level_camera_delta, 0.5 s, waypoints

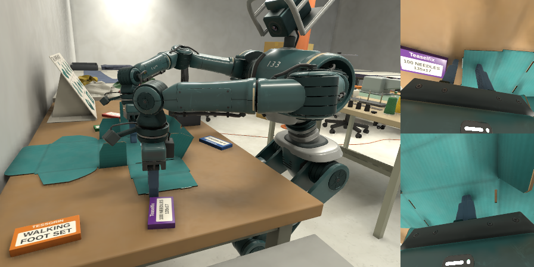R -215 304 829, 6 98 -16, -36 17 92, 0. L -96 305 525, -2 100 6, -22 -7 97, 41. Base. Camera 319, 1 31 95, 100 -4 0

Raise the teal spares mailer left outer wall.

R500518500501500499501 L494503510501500500499 B500500500
